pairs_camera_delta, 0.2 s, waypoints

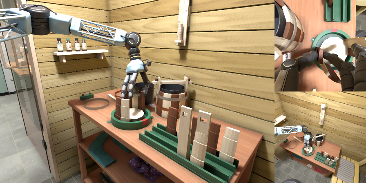R 20 6 873, 16 99 0, -76 12 -64, 12, tips 0 -19 175, 30 94 177, 0 16 178, -30 97 176. Camera 1191, 0 -95 -31

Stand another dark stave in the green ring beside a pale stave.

position x=+0 y=+0 z=+0 grip=+4 thumb thumb_x=+0 thumb_y=-2 thumb_z=+0 index index_x=+0 index_y=+7 index_z=-3 middle middle_x=+0 middle_y=+3 middle_z=+0 ring ring_x=+0 ring_y=+6 ring_z=-3
